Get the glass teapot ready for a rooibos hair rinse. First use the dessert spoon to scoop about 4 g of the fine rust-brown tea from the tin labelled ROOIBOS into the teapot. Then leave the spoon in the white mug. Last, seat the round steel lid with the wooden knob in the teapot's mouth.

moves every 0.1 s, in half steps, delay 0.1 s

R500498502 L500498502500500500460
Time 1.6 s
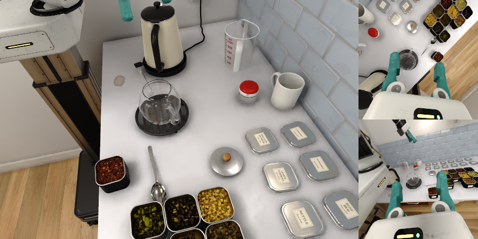C551 R387553318596508528529492405072e289497339 L482548353528590468425500434072e393496346

L499510498503502503460
L494528492510506509460
L491548486519510517500
L487566478524512522460
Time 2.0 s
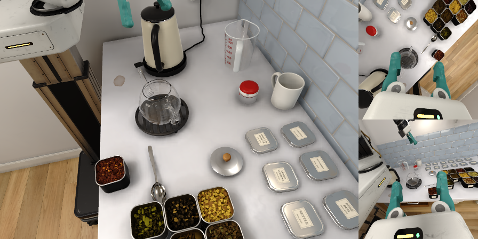C551 R386553318596508528529492405072e289497339 L481554351522594474422500437048e394497344

L486578472525514523477
L483588467526518521500
L482596465521520515500
L481602460510520509500
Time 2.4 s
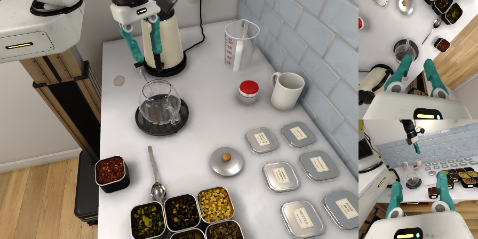C551 R387553318596508528529492405072e289497339 L477572344505599490416499446025e399501340

L483604459495520503500e515532479
L485606461482518498500e519532480
L486610464473516493500
L489610467465514492500
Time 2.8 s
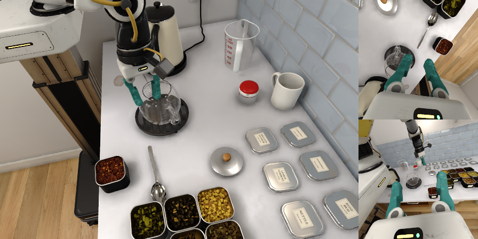C551 R387553318596508528529492405072e289497339 L474592337503599483410495457025e402506336

L491610469463514493500
L492608471461512493500e552570473
L492606473460512495500e549588475
L493600478460510495500
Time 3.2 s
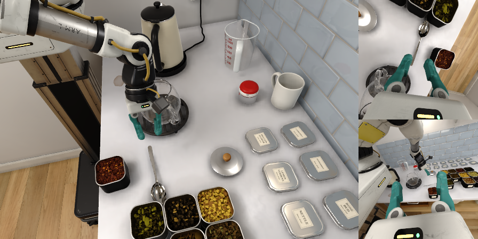C551 R387553318596508528529492405072e289497339 L472615329504591459406489467025e411516331

L494580482466508494500
L496558489474506496500
L497532495484504496500
L500512500
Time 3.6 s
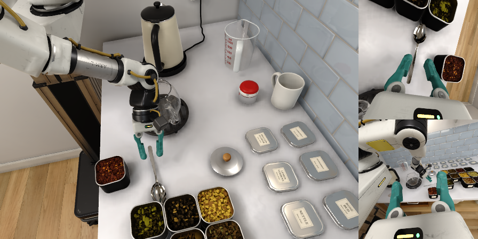C551 R387553318596508528529492405072e289497339 L471631326503581441404485475025e420533329

hold
hold
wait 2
L501498504
hold
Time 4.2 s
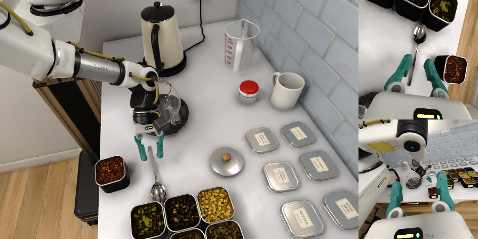C551 R387553318596508528529492405072e289497339 L471631326503580440404486476025e421535329

hold
L500500502500500500493
L500514498500500502500
L501532494499502504500
L500542492499502504500
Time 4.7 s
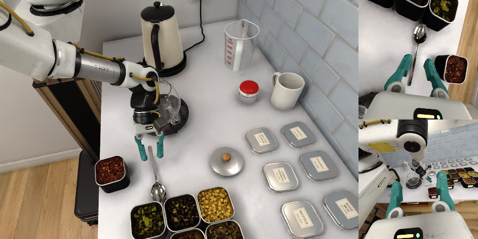C551 R387553318596508528529492405072e289497339 L471633325502580440404485476025e422537329

L499542494
L497534497500500502500
L496524499
L496520501
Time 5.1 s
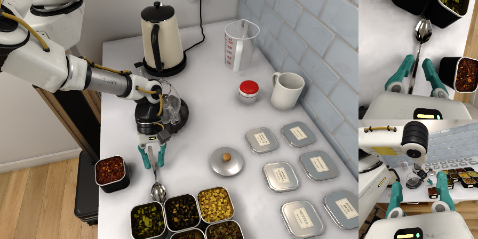C551 R387553318596508528529492405072e289497339 L471641324500580440404483477018e424542330

L498518501
L498512501
hold
L500498502
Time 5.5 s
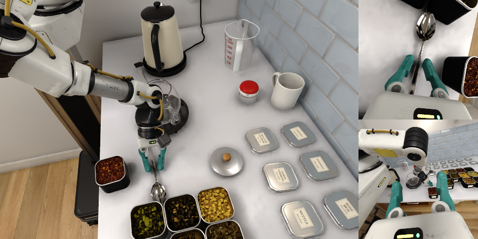C551 R387553318596508528529492405072e289497339 L471645324500580440404483477018e424545330

hold
hold
L500500502
hold
hold
L500500502
hold
L498502501
hold
hold
L498502501500500500482
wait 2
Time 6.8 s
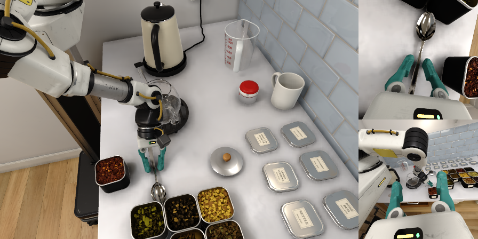C551 R387553318596508528529492405072e289497339 L470645324501580440404484477018e424545330

hold
hold
hold
L500490502
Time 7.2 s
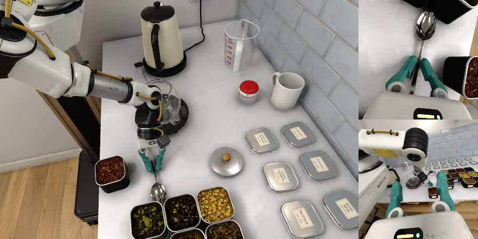C551 R387553318596508528529492405072e289497339 L470645323501580440404483477006e424545330

L500472502
L500448502
L500430502
L500428502
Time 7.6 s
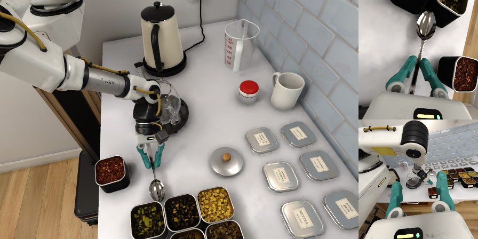C551 R387553318596508528529492405072e289497339 L470636324501580440404484477007e422538329

L500440502
L500462502
L500482500
L502494500
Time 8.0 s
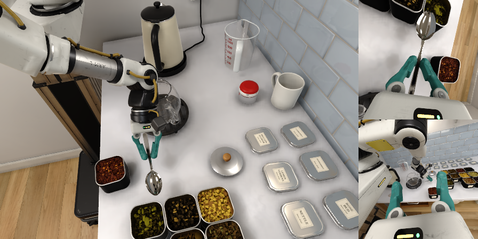C551 R387553318596508528529492405072e289497339 L470628324501580440404483477007e419532329

hold
hold
L485490501506494501500
L467480498514486503500
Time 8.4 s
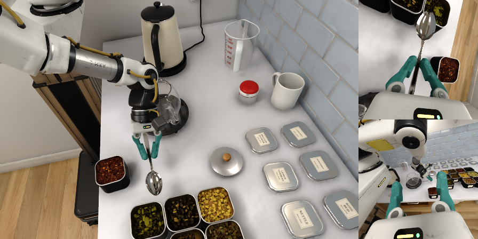C551 R387553318596508528529492405072e289497339 L469627324501581441405483475007e418531329

L449468498519478505500
L436464499523474506500
L429462504525470506500
L426464509528470505500
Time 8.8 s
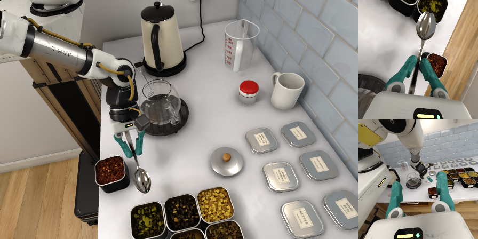C551 R387553318596508528529492405072e289497339 L458621323507589454411485457007e405515332

L424466515528470505500
L422466516527470507500
L421468520527470507500
L425470523527472507500
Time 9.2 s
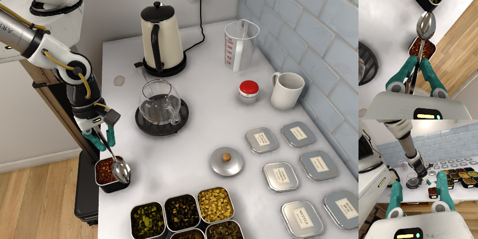C551 R386553318596508528529492405072e289497339 L444615326511595471421491439007e397501340

L435476522523476506500e549424547
L450482519518482504500e568442533
L458488521516484504500e595456523
L461486515514486503500
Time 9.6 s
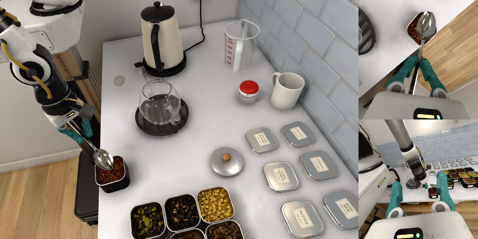C551 R386553318596508528529492405072e289497339 L431611331512599489433500425007e409484351

L465484510510486502500
L469484509507488504500
L479492509
L490496506503498503500
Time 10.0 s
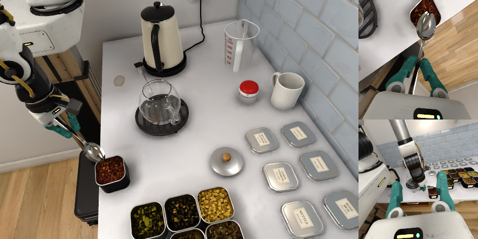C551 R387553318596508528529492405072e289497339 L425608332511599496439503421007e422481354

hold
hold
hold
hold
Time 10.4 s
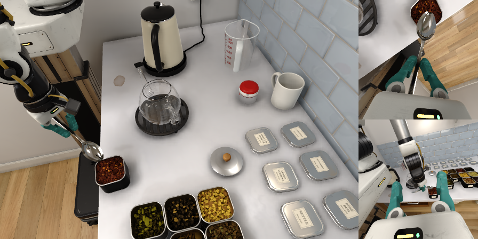C551 R387553318596508528529492405072e289497338 L424608332510599497440504420007e425481354

hold
Le476500498
Le459500498
Le457500498
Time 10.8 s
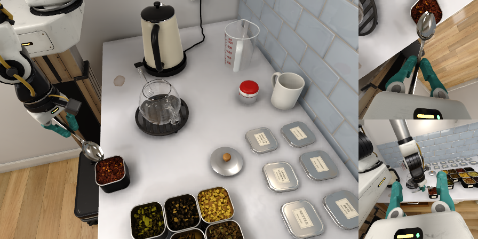C551 R387553318596508528529492405072e289497339 L424608332510599497440504420007e421480354

Le466502498
hold
Le474502498
hold
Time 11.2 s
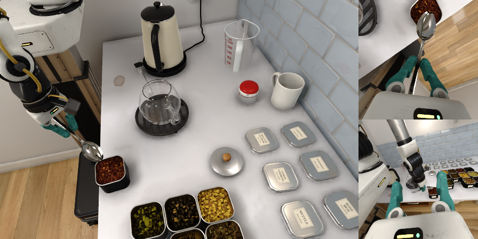C551 R387553318596508528529492405072e289497339 L424608332510599497440504420007e415480354

Le475504500
hold
Le477504501
hold
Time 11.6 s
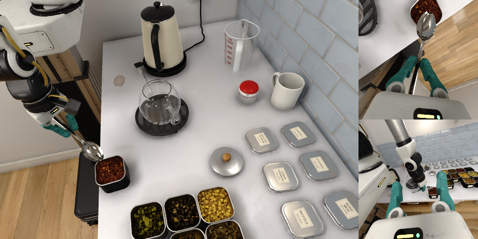C551 R386553318596508528529492405072e289497339 L424608332510599497440504420007e412481354

L502500500501500502500e486504497
L505506497508500508500e517508488
L510510492514498518500
L517516490519498525500
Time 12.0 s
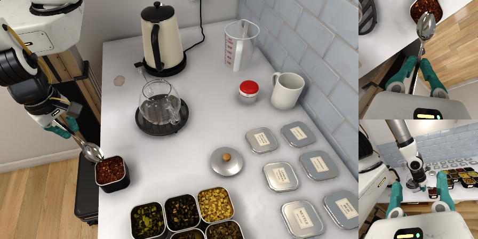C551 R386553318596508528529492405072e289497339 L425609331505600502440505420007e414482352

L519522488520498527500
L514532491515498522500
L509538496509498513500
L504540501503500505500
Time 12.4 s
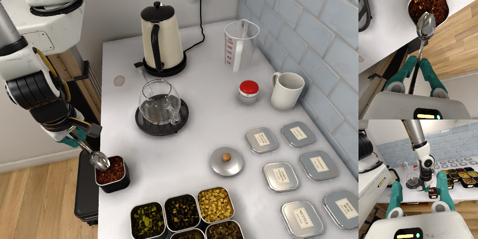C551 R387553318596508528529492405072e289497339 L428616329490599514440505420007e426490345

L500540500
L502534500
L504530499
L506528499498500500500
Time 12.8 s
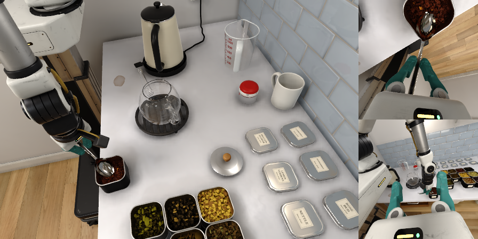C551 R386553318596508528529492405072e289497339 L428623329490599514440505420007e429496341

L506526499495500495500
L510522500491500487500
L510520502488500483500
L510516502483500475500
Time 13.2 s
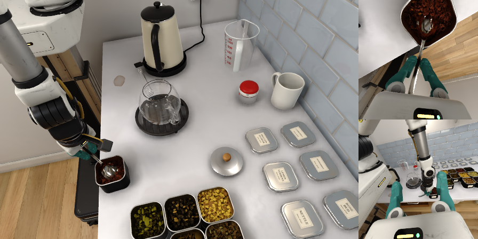C551 R387553318596508528529492405072e289497339 L430628328497600508440505420007e427500338

L507510504482500473500
L503506505480500471500
L499502504480500471500
L497498503482500473500
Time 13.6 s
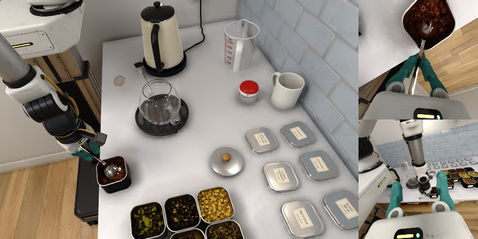C551 R387553318596508528529492405072e289497339 L431630329516599496441506420007e413502337

L497494505483500475500e421512506
L496494507483498475500
L495494505483500475500
L494494507483500475500
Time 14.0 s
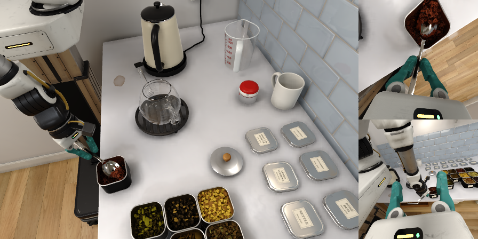C551 R386553318596508528529492405072e289497339 L430630329530594486442506419007e401503338

L492492506483500475500e415524527
L492490508483500475500e415526535
L492490508483500475500
L492490508483500475500
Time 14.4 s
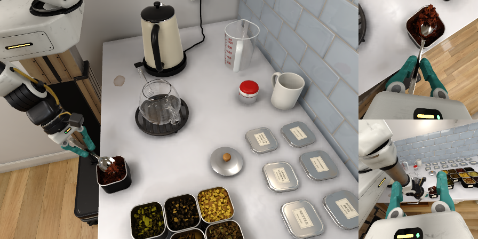C551 R386553318596508528529492405072e289497339 L429628330545586475443506418007e384508343

L492488508483500475500
L492488506483500475500
L493490504483500475500
L495492505485500478500
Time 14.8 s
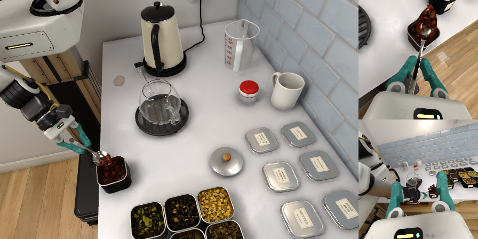C551 R386553318596508528529492405072e289497339 L427626331559573466444506417007e368515354

L499492506488500483500
hold
hold
hold
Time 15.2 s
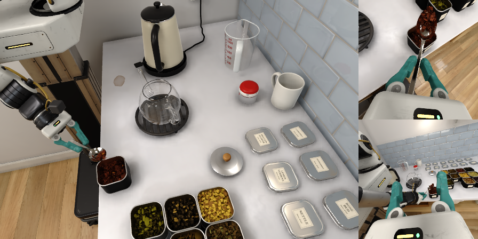C551 R386553318596508528529492405072e289497339 L426625331565565461445506417007e361520361

hold
hold
hold
hold
hold
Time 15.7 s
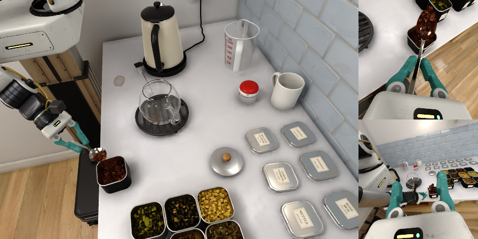C551 R386553318596508528529492405072e289497339 L426625331565565461445506417007e361520361

L504494507500494500500
L507490514500488500500
L511484523498478501500
L514480528498472501500
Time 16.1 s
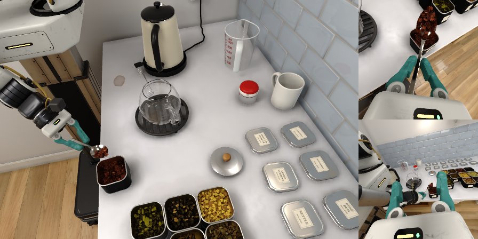C551 R386553318596508528529492405072e289497339 L427623333568565466452505413007e363517360

L517478531498466501500
L521476532500464502500
L525478533499462504500
L527480533497460503500e560462457
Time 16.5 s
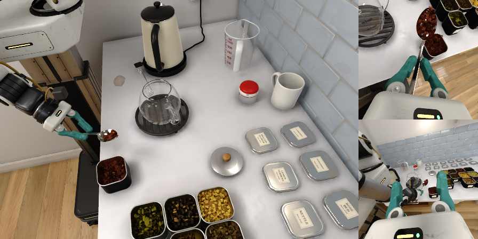C551 R386553318596508528529492405072e289497339 L431619339573566483474504404007e370510354

L529480534497460503500e573464452
L531480532497460503500e583464452
L534484531499462504500e586470459
L536486531499460504500e586474465
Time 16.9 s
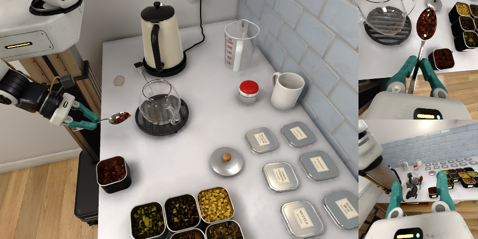C551 R386553318596508528529492405072e289497338 L436615345573568502501502400007e386503345

L537486534498460501500e587478471
L539486534498460501500e590480476
L542488533497462503500e591482483
L544488533499462504500e593482489
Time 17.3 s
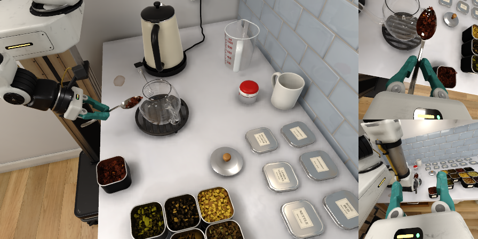C551 R386553318596508528529492405072e289497339 L443613351570569519526501403007e399499341

L545490533499462504500e599484497
L547490534497462503500e606486505
L544492531498466501500e602490512
L540492530500470502500e598492519
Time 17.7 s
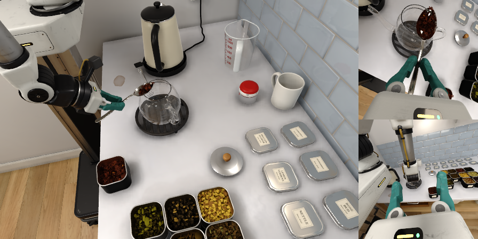C551 R386553318596508528529492405072e289497339 L452611357561571535550500413007e419496340

L531494524500476502500e579496521
L523496518498484501500e557496518
L512498509498492500500e533500510
L503498505e512500503
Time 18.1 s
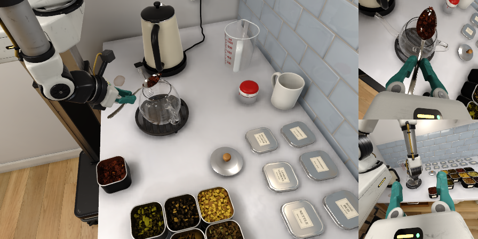C551 R387553318596508528529492405072e289497339 L458610361554572543563500422007e437495344

hold
hold
hold
hold
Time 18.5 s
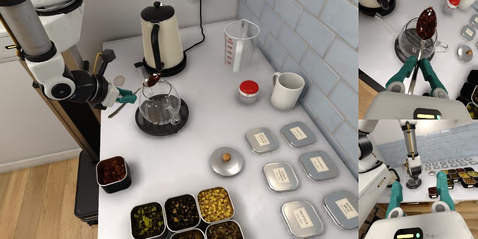C551 R387553318596508528529492405072e289497339 L458610361554572543563500422007e437495344

L502502499493494494500
L505504495486490489500
L508506492480486481500
L511504490475484477500
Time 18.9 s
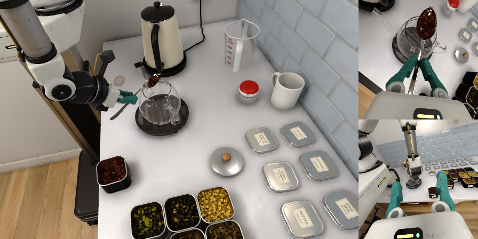C551 R387553318596508528529492405072e289497339 L459611360557572541567489427007e435496343

L513504491471482475500
L514502493471484475500
L514502493473484475500
L512500493473484475500
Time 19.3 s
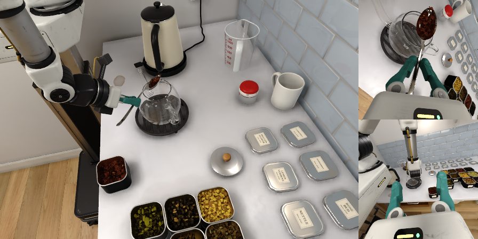C551 R387553318596508528529492405072e289497339 L462612358563569535571466438007e432497341

L512500493473482475500
L514498495471482475500
L514496495471482477500
L514496495473484477500
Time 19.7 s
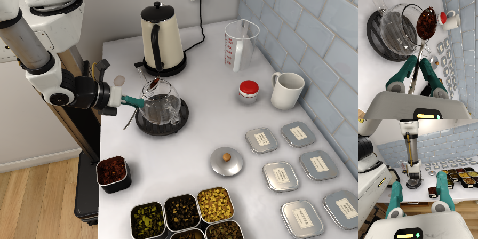C551 R387553318596508528529492405072e289497339 L465612356571563530569441459007e428501338

L514496495473484475500
L513496497473482475500
L511496496473482477500
L511496496471484477500
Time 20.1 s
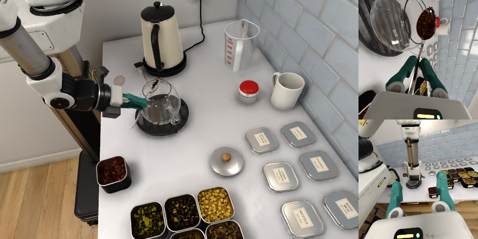C551 R387553318596508528529492405072e289497339 L467611355578556528562424480007e426504336

L511496498471484475500
L510494500473482475500
L510494502473482475500
L510494502473484477500
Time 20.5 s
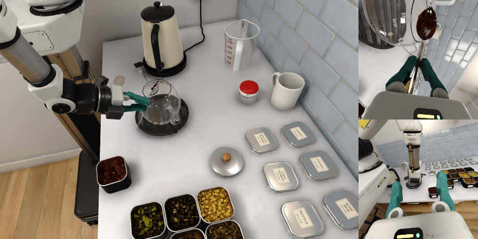C551 R387553318596508528529492405072e289497339 L470611354584547528548413503007e424508334

L507494504473484477500
L507492506471482477500
L506492508471482475500
L504492507473484475500
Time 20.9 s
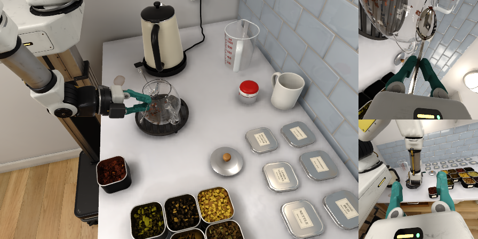C551 R387553318596508528529492405072e289497339 L471609355587539529532409526007e422511333

L504492509473484475500
L502492511473482477500e485518494
L501494513473482477500
L501494513475484477500
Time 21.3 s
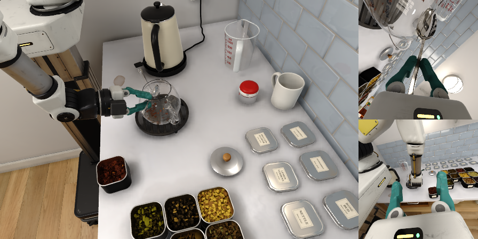C551 R387553318596508528529492405072e289497339 L471608357589530533512412547007e419515331

L499494512478486480500
L500496510481488485500
hold
L499498504497498497500
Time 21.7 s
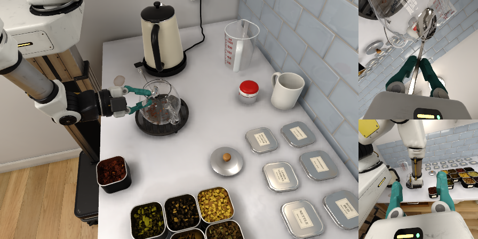C551 R387553318596508528529492405072e289497339 L471608358590525537499418558007e418517331

L500498502505504503500
L499496498514510511500
L497494495521514517500
L497494495524516520500
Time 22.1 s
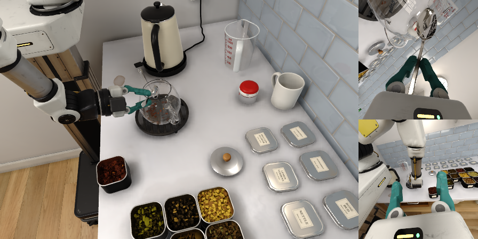C551 R387553318596508528529492405072e289497339 L471607358590528534507414551007e418515331

L497494495525518523500
L495494497525518523500
L492494498525518523500
L492494498525520523500
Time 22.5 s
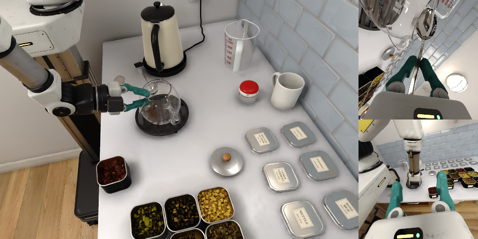C551 R387553318596508528529492405072e289497339 L470606356589536528527409533007e419509333

L494496499525520523500
L494498499525518523500
L494500499526518521500
L496502499525518523500
